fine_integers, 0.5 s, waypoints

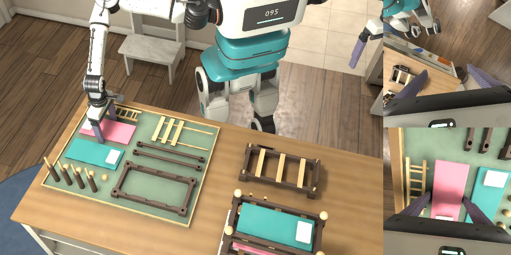R 144 -643 20, 0 0 -100, 82 -57 0, 107. L 380 280 333, 0 0 -100, 0 100 0, 128. Base. Camera 1118 -606 1235, -57 19 -80, 31 95 0
14439,-64292,2025,-27821,-14551,-35,10706,38031,27996,33348,7,-31415,-1,12800,0,0,0

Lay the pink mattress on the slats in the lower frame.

14435,-64294,2024,-27830,-14556,-35,8106,38025,28002,33347,9,-31415,-2,12800,10,-1,0
